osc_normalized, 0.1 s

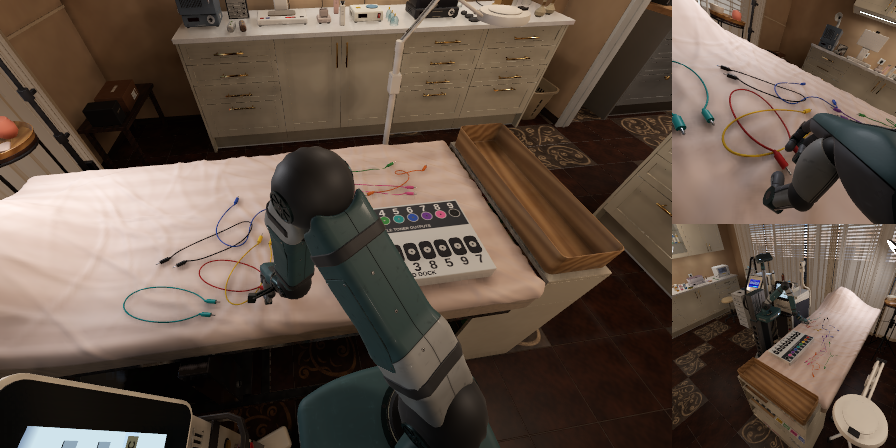R 467 271 27, -4 34 -94, 99 10 0, 21, tips 17 22 107, 17 73 108, 6 44 75. Base. Head -12 49. Camera 16 157 798, 64 -14 -75, -21 -98 0

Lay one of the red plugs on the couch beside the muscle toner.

[0.013, 0.004, -0.008, -0.008, -0.005, 0.014, 0.56, 0.000, 0.000, 0.000, 0.000, 0.000, 0.000, 0.000, 0.000, 0.000, 0.000, 0.000, 0.000, 0.000, 0.000]
